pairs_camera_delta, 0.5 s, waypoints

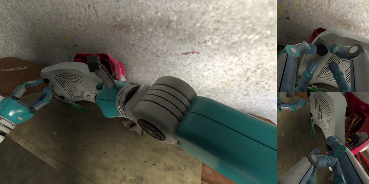R -98 8 350, -63 -7 78, 78 3 63, 0, tips 0 18 110, 18 0 130, 0 22 131, -17 0 131. L -312 -17 440, 36 -73 58, 20 -55 -81, 32, tips 0 23 123, 23 0 123, 0 -23 123, -23 0 123. Head 26 31. Camera 327, 0 -85 -52

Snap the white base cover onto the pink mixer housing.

R: position x=+0 y=+0 z=+0 thumb thumb_x=+0 thumb_y=+2 thumb_z=-1 index index_x=+0 index_y=+0 index_z=+0 middle middle_x=+0 middle_y=-1 middle_z=+0 ring ring_x=-2 ring_y=+0 ring_z=+0 | L: position x=+4 y=-14 z=+7 rotation rx=+0.0 ry=+0.7 rz=-0.2 grip=-3 thumb thumb_x=+0 thumb_y=-2 thumb_z=-1 index index_x=-2 index_y=+0 index_z=+0 middle middle_x=+0 middle_y=+3 middle_z=+0 ring ring_x=+3 ring_y=+0 ring_z=+0
